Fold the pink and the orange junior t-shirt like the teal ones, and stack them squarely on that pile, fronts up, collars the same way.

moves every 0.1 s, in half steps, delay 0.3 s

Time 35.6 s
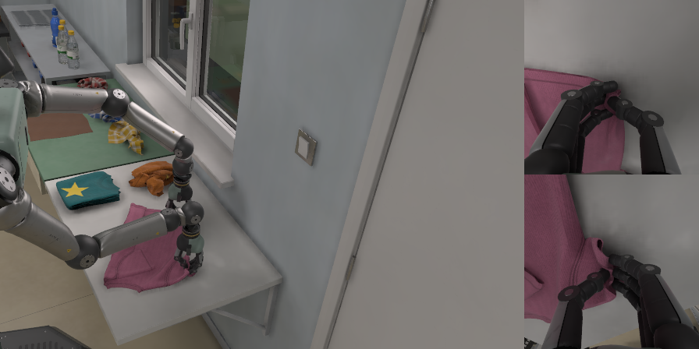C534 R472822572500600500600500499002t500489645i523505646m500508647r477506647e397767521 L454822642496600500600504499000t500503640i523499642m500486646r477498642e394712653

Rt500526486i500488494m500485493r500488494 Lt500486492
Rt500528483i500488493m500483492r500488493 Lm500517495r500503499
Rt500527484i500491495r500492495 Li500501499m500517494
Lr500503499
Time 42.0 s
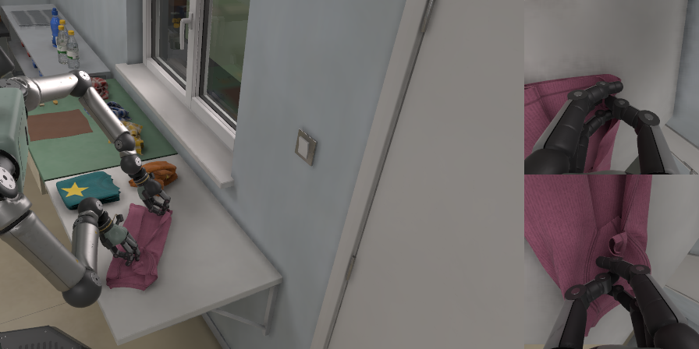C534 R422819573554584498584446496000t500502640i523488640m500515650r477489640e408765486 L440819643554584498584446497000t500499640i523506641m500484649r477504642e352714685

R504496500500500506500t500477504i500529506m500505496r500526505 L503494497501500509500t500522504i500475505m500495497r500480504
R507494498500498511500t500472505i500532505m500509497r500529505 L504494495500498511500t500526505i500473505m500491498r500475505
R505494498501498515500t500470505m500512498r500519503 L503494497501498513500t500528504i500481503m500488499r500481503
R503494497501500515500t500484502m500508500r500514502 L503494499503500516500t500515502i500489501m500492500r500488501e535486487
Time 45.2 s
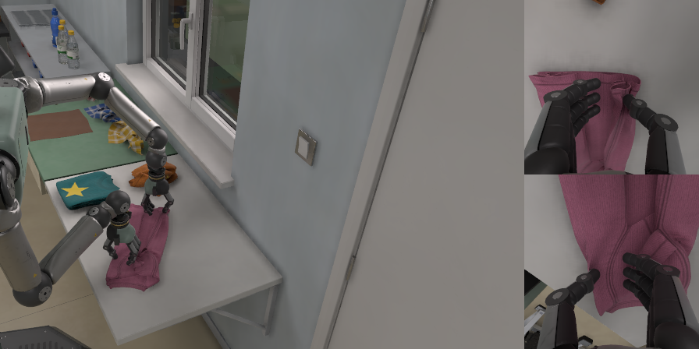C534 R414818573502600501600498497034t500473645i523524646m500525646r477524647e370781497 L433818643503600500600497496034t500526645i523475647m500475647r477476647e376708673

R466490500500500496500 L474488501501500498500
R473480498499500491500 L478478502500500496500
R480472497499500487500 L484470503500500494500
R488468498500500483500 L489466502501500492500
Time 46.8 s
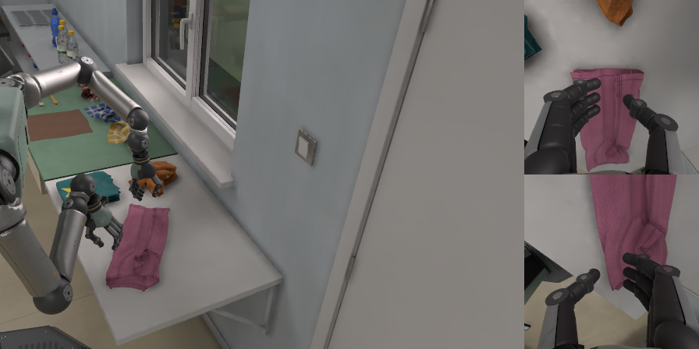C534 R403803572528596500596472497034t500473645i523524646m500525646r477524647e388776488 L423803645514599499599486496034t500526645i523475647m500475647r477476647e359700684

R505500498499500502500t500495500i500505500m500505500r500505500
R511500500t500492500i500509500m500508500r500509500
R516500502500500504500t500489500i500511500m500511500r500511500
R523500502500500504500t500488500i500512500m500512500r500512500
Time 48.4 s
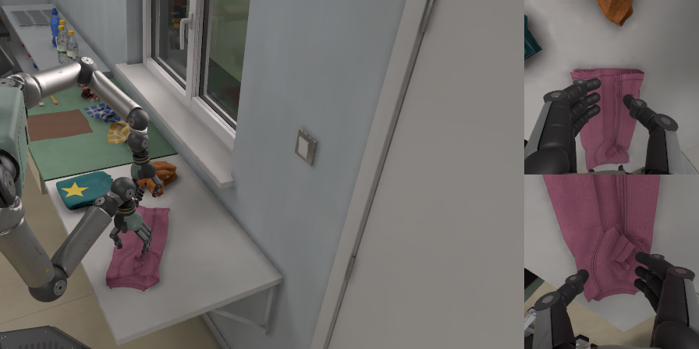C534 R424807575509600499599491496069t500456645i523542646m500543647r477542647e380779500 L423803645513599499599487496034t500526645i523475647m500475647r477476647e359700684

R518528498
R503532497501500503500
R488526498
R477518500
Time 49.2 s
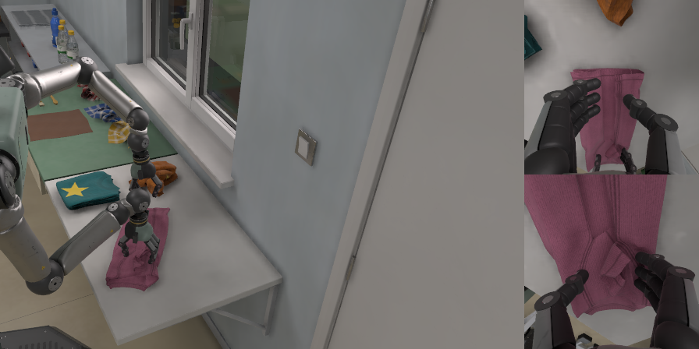C534 R428817576500600500600500496069t500456645i523542646m500543647r477542647e376779506 L423803645513599499599487496034t500526645i523475647m500475647r477476647e359700684

R461500503
R461502503
R461502503
R461502501
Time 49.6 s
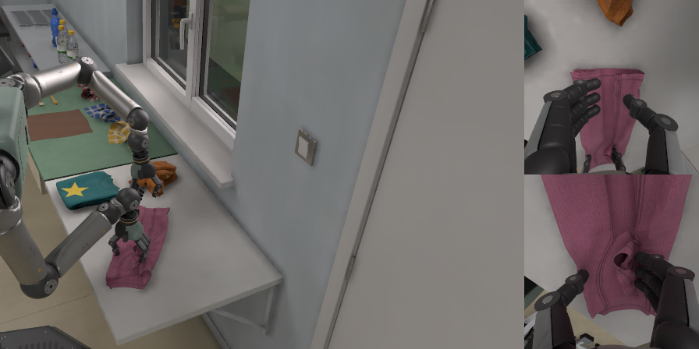C534 R419817576500600500600500496069t500456645i523543646m500543647r477543647e373780504 L423803645513599499599487496034t500526645i523475647m500475647r477476647e359700684

R461502501
R461500503
R461500503
R461500501
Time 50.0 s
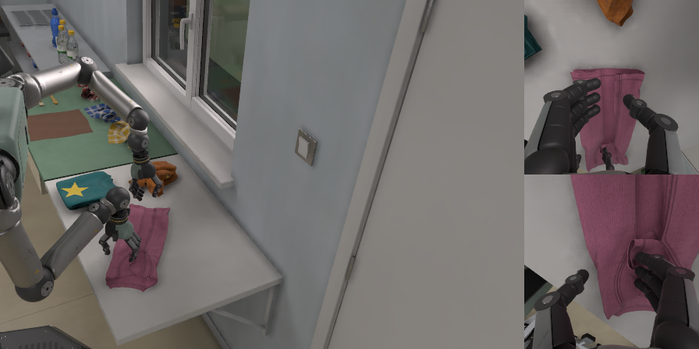C534 R411818577500600500600500496069t500456645i523543646m500543647r477542647e370781501 L423803645513599499599487496034t500526645i523475647m500475647r477476647e359700684

R463500501
R461500501
R461496501501500498500
R466488500500500494500
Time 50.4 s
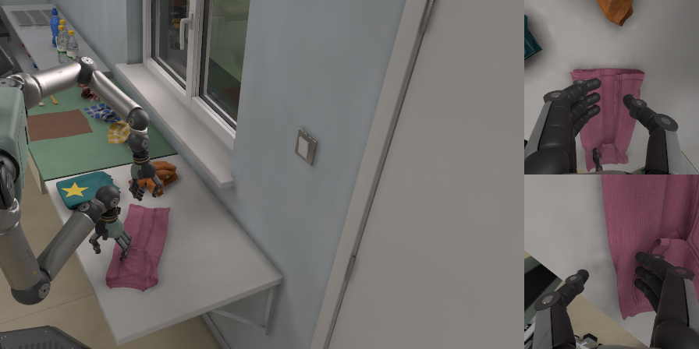C534 R402818578500600500600500496069t500456645i523543646m500543647r477542647e369781499 L423803645513599499599487496034t500526645i523475647m500475647r477476647e359700684

R477476500500500489500
R487466500500500487500
R493462502500500483500
R499462502499500480500
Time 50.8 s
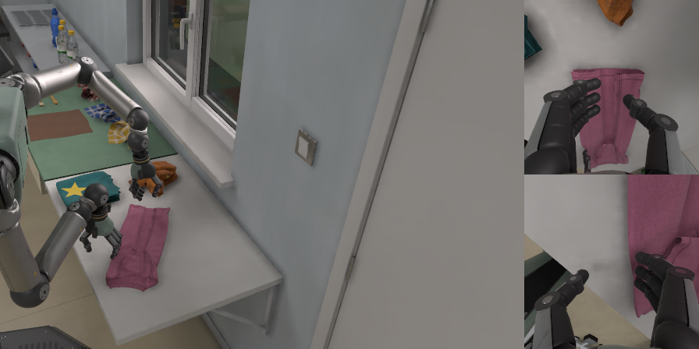C534 R396817579502600500600498496069t500456645i523543646m500543647r477542647e369782496 L423803645513599499599487496034t500526645i523475647m500475647r477476647e359700684

R503466503500500483500
R504474501499500487500
R502480501500500489500
R503486499501500492500
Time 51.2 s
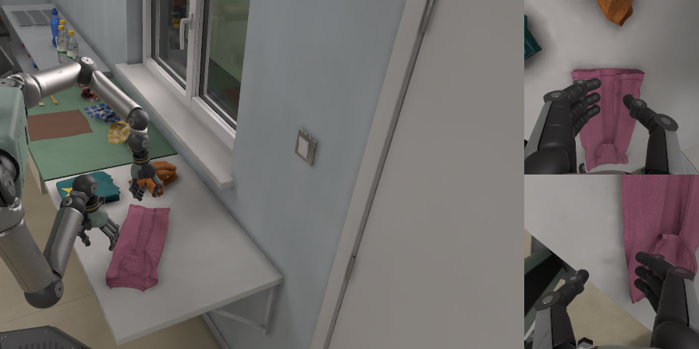C534 R395809579517599499599483496069t500456645i523543646m500543647r477542647e379779495 L423803645513599499599487496034t500526645i523475647m500475647r477476647e359700684

R501492498500500496500
hold
hold
hold
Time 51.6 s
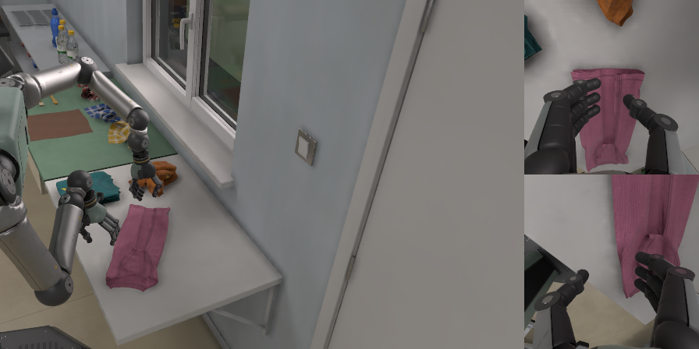C534 R396805580523597499597477496069t500456645i523543646m500543647r477542647e386777495 L423803645513599499599487496034t500526645i523475647m500475647r477476647e359700684

B500499503
B500497513
B499494527
B498491541
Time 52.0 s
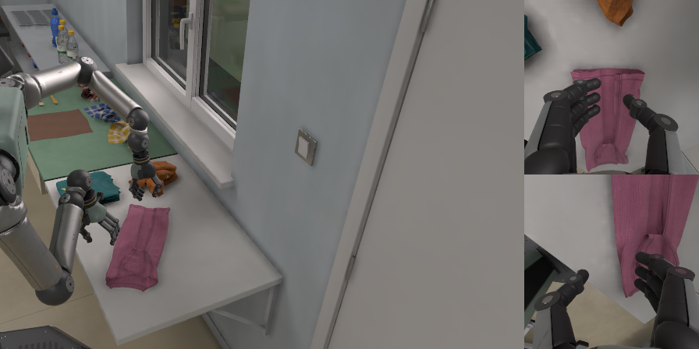C534 R396805580524597499597476496069t500456645i523543646m500543647r477542647e386777496 L423803645513599499599487496034t500526645i523475647m500475647r477476647e359700684

B498489552
B498487561
B498484569
B498483574
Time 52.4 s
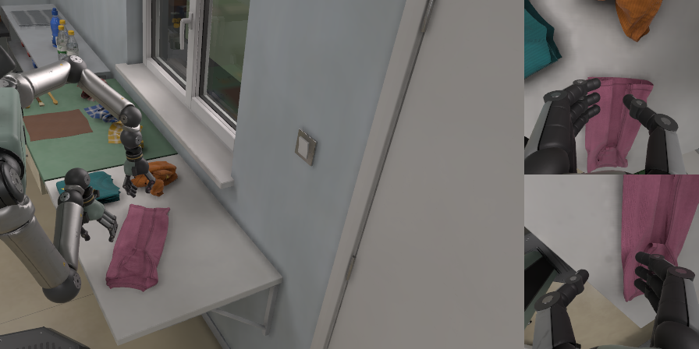C534 R392805584524597501597476505069t500456645i523543646m500543647r477542647e390777498 L414803651513599501599487506034t500526645i523475647m500475647r477476647e349700684

B499484574
B499484572
B498485569
B498487562
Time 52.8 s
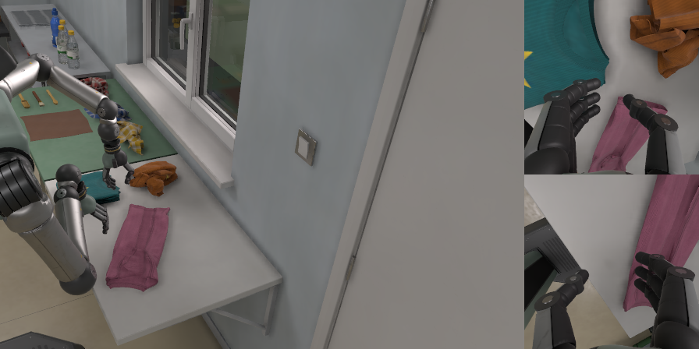C534 R384805591523597506594476525069t500456645i523543646m500543647r477542647e399777506 L391803661513599504596487526034t500526645i523475647m500475647r477476647e322700680

B498489551
B499491539
B499494526
B500497512
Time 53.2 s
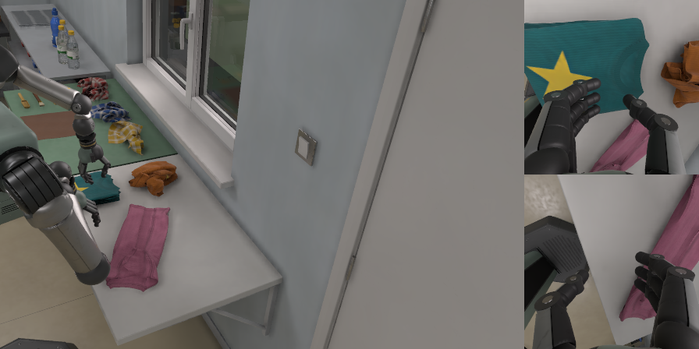C534 R375805596522597510587476543069t500456645i523543646m500543647r477542647e406777517 L367803666512599506589486544034t500526645i523475647m500475647r477476647e295700671

hold
hold
hold
hold
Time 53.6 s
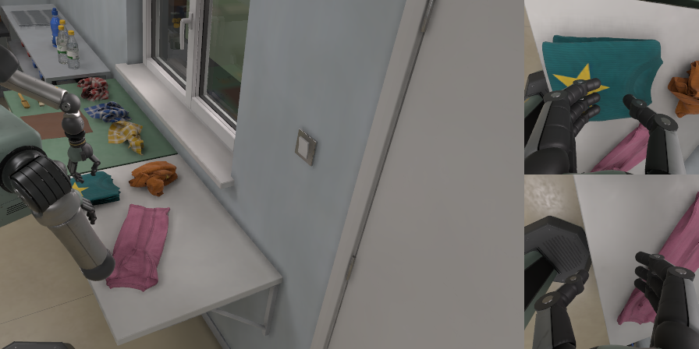C534 R372805597521597512584476549069t500456645i523543646m500543647r477542647e409777521 L360803667512599507585486550034t500526645i523475647m500475647r477476647e285700666

hold
hold
hold
hold
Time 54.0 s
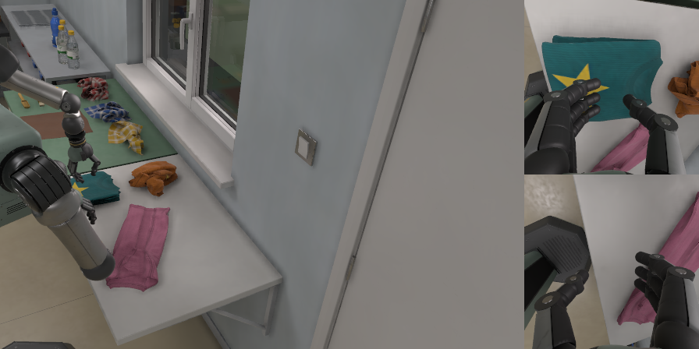C534 R372805597521597512584476549069t500456645i523543646m500543647r477542647e409777521 L360803667512599507586487550034t500526645i523475647m500475647r477476647e285700666

R503498503503496499500
R507494515507488494500
R514490531510480489500
R519486546514470486500
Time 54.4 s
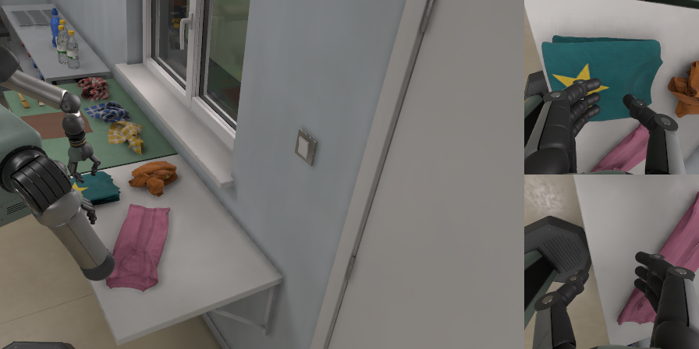C534 R372805597521597512584476549069t500456645i523543646m500543647r477542647e409777521 L360803667512599507586487550034t500526645i523475647m500475647r477476647e285700666

R522480557516460480500
R522474568520450475500
R522468579522440470500
R521462582520432463500
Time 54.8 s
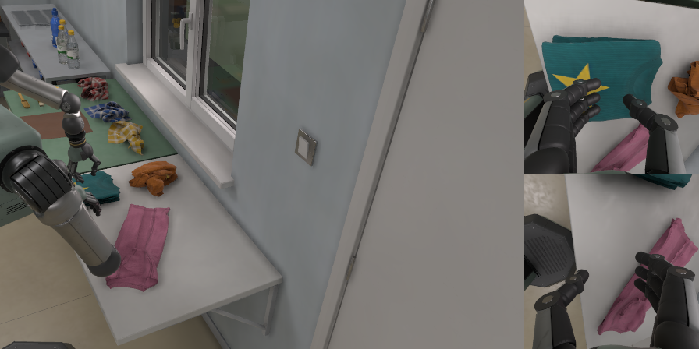C534 R375803604525594522574467559069t500456645i523543646m500543647r477542647e412775524 L360803667512599507586487550034t500526645i523475647m500475647r477476647e285700666

R516458585520426458500
R510458583517422455500
R508458577513416447500
R502462569509412441500
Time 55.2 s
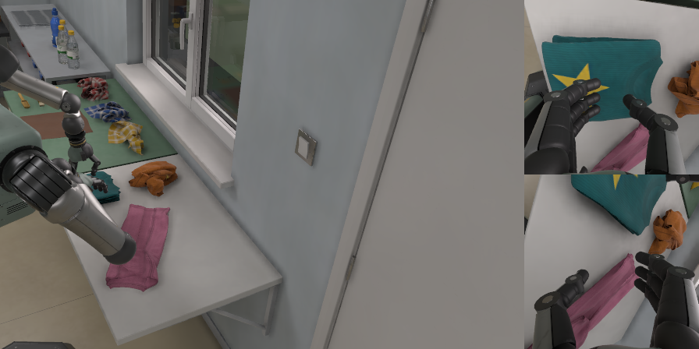C534 R380796624531581550526442577069t500456645i523543646m500543647r477542647e422769531 L360803667512599507586487550034t500526645i523475647m500475647r477476647e285700666

R502468558505410440500
R505478544499408438500
R511488528494410436500e556418523
R524496511488414434500e556408523
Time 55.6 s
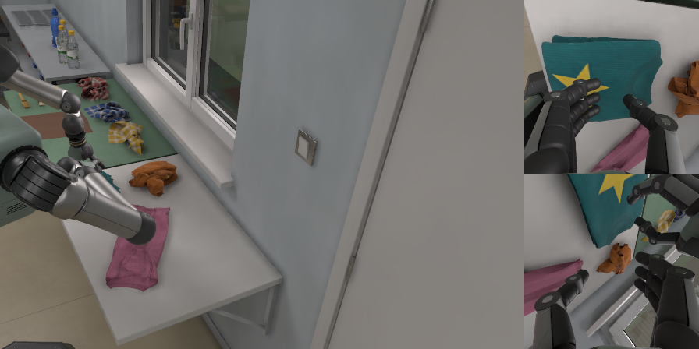C534 R381787641520565573453441565069t500456645i523543646m500543647r477543647e435756539 L360803667512599507586487550034t500526645i523475647m500475647r477476647e285700666

R539502497483418436500e549406518
R552506485478422439500e545406512
R568504472474428443500e540402508
R580500461471436447500e532404505
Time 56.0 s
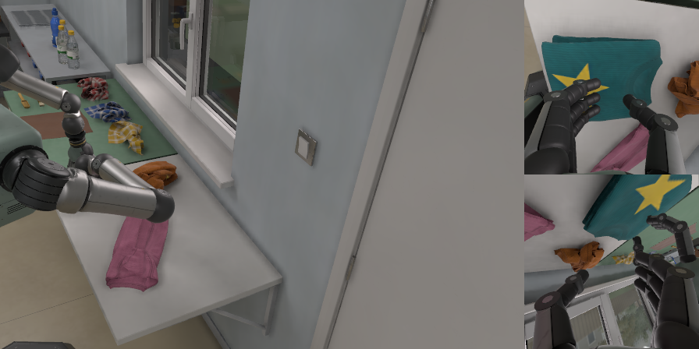C534 R384785647501565576403480517069t500456645i523543646m500543647r477543647e448738545 L360803667512599507586487550034t500526645i523475647m500475647r477476647e285700666

R588496453469442452500e525410501
R590488448467448458500e520414499
R588480445466458466500e517422495
R587474445468464471500e514424492
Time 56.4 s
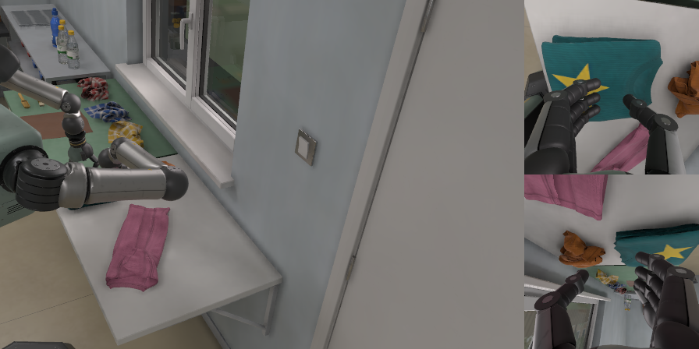C534 R399787641495580560408520465069t500456645i523543646m500543647r477543647e457717546 L360803667512599507586487550034t500526645i523475647m500475647r477476647e285700666

R578472444470470476500e509432493
R569468447473476481500e505444493
R558468453476482485500e503452492
R546472462481486489500e499462497
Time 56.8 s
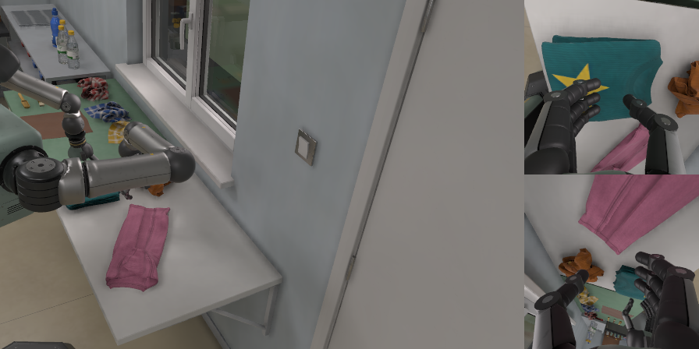C534 R419783629500592538431528433069t500456645i523543646m500543647r477542647e461700544 L360803667512599507586487550034t500526645i523475647m500475647r477476647e285700666

R533478469486490493500e499474497
R522482480491494497500
R511492487494498498500
hold
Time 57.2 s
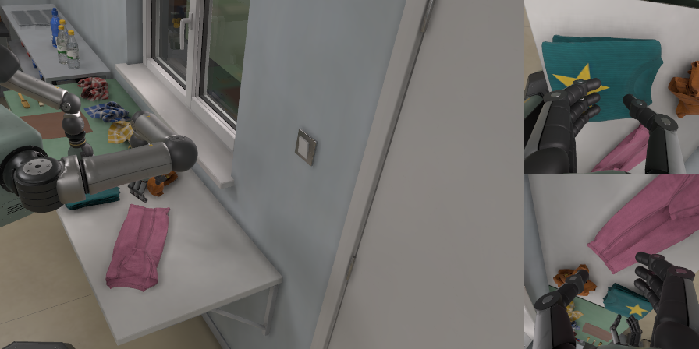C534 R431777619506597523443522421069t500456645i523543646m500543647r477542647e462689542 L360803667512599507586487550034t500526645i523475647m500475647r477476647e285700666

hold
hold
R499498497
hold
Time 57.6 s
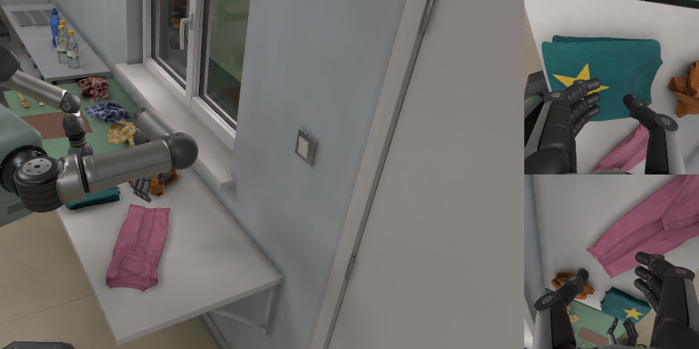C534 R433775617507598520445520419069t500456645i523543646m500543647r477542647e462686541 L360803667512599507586487550034t500526645i523475647m500475647r477476647e285700666

R499496497
hold
R499498497
hold
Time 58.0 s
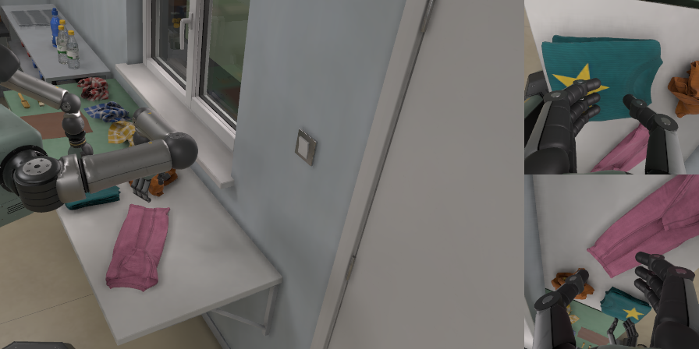C534 R433775617507598520445520419069t500456645i523543646m500543647r477542647e462686541 L360803667512599507586487550034t500526645i523475647m500475647r477476647e285700666

hold
R499504502498496499500t500502500i500497500m500497500r500497500 L507496494500496500500t500503500i500497500m500497500r500497500
R502508507498492499500t500506500i500494500m500494500r500494500 L516494491499490502500r500496500
R505514515496490500500t500509500i500490500m500490500r500490500 L526494486499484502500r500497500
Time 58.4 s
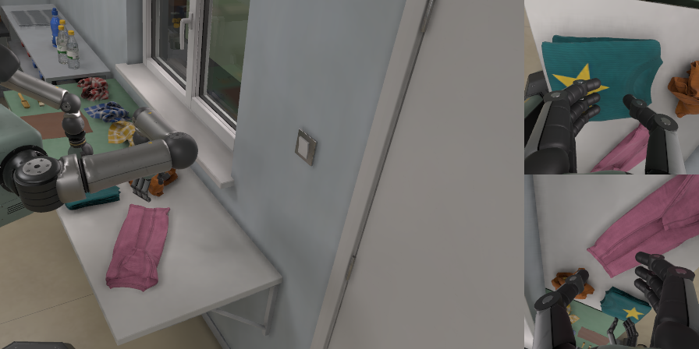C534 R433775617507598520445520419069t500456645i523543646m500543647r477542647e462686541 L360803667512599507586487550034t500526645i523475647m500475647r477476647e285700666

R510518519494488500500t500512500i500489500m500489500r500489500 L536494483499480502500
R510524525494484500500t500504500i500498500m500498500r500498500 L544492480499476504500
R509528529494480500500t500508498i500496499m500496499r500496499 L550490476499470504500
R508530531492478499500t500502500i500499500m500499500r500498500 L555492473499468504500
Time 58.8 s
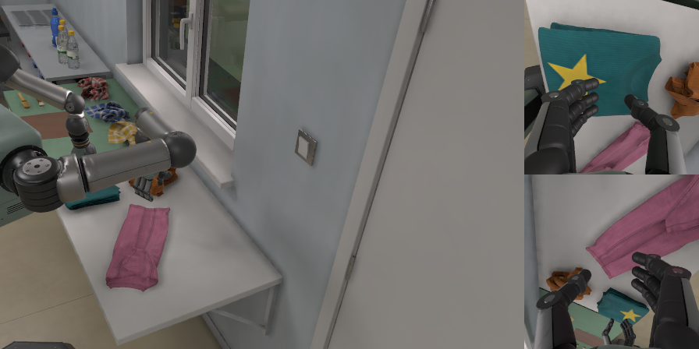C534 R433778620506598517450518415058t500461645i523536647m500536647r477536647e461687543 L364802665510599507581488558039t500529645i523473647m500473647r477473647e289700666

R509530529491480501500t500505500i500495500m500495500r500495500 L555494473497468503500
R509528529491480501500 L553494473497468503500
R509528527493480502500t500508499m500496500r500496500 L553494473495468502500
R507526526493482502500t500517495i500492498m500492498r500491498 L555496473496470500500e567500486
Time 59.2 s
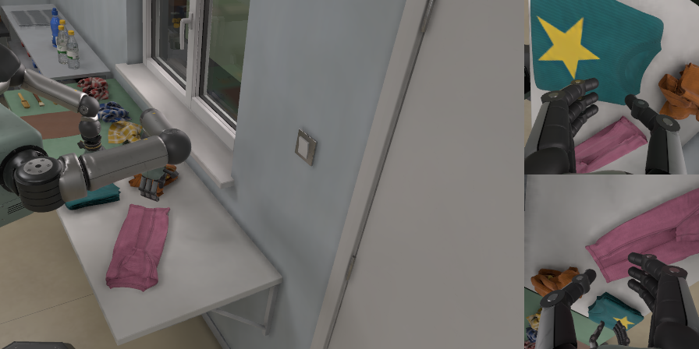C534 R435784626503599512463512408047t500468645i523532646m500532646r477531646e457689551 L375801661506600507567491574039t500529645i523473647m500472647r477473647e302701666

R506528525493482502500t500502500i500499500m500499500r500499500 L555498471496468500500e570486483
R504528523493482502500t500496501 L553498471494468500500e564492483
R505528521493484502500 L551500472494470500500e554508481
R505526521492484504500 L551502472494470498500e547516481
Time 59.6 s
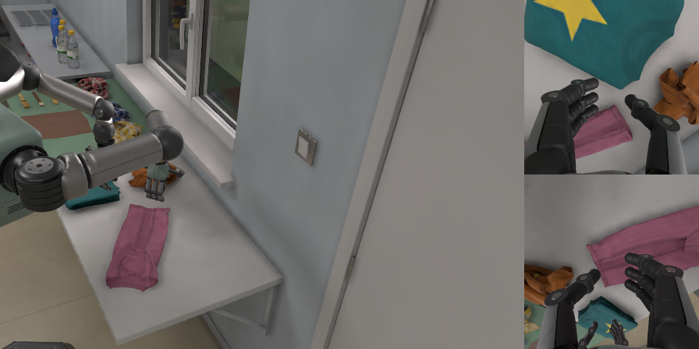C534 R437791633500600505477505403031t500477643i523526646m500526646r477525646e450692559 L387800655503600505547494588039t500529645i523473647m500472647r477473647e316702664

R505524521492484504500 L551502472493470495500e543518482
R502528518494484504500t500499500 L547508470491468497500e541520481
R502522518494486504500 L546506472491470497500
R502522511493488506500 L539508474491474495500
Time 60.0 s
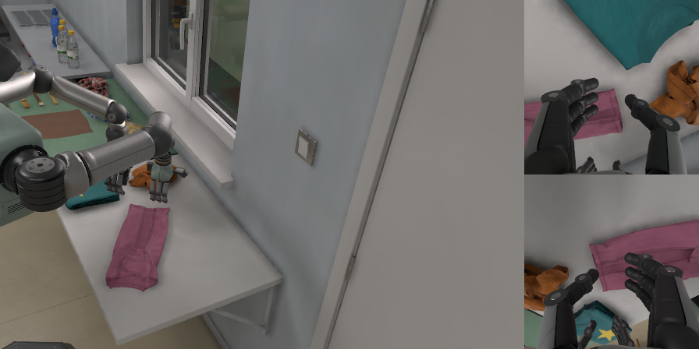C534 R439797638497600499489499401039t500471645i523527646m500528646r477527647e442696568 L398801649503600501525498597039t500529645i523473647m500472647r477473647e328702660

R501514509496490505500 L532508478493480495500
R498508506499494504500 L523504483495484496500
R497504501499496502500 L515502488497488497500
R499502497 L507500492
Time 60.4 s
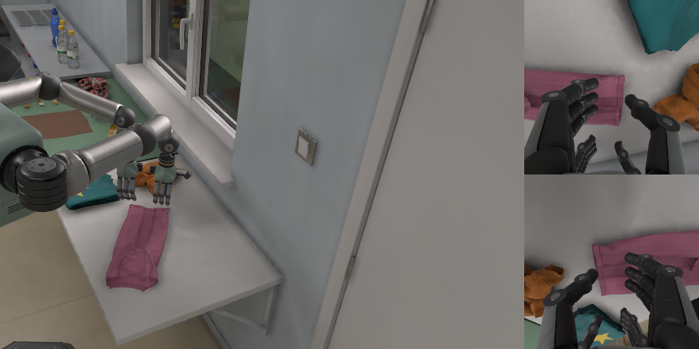C534 R439803641493600494500494400039t500471645i523527646m500528646r477527647e429702577 L408803644506600495504505600039t500529645i523473647m500472647r477473647e335706657

hold
R498498493
hold
hold
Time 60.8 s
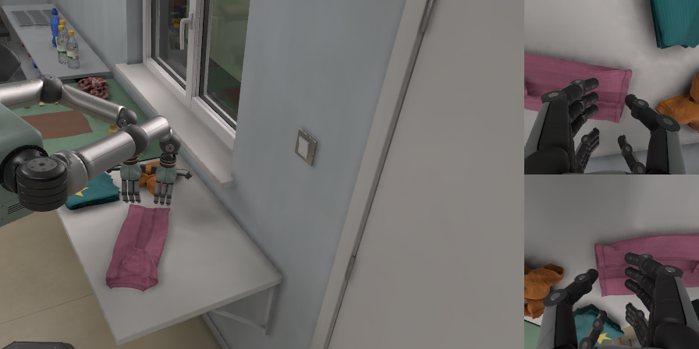C534 R439804643492599493503493400039t500471645i523527646m500528646r477527647e422706580 L411804642508599493497507600039t500529645i523473647m500472647r477473647e337708656

hold
hold
L498498499
R497496490 L498500499
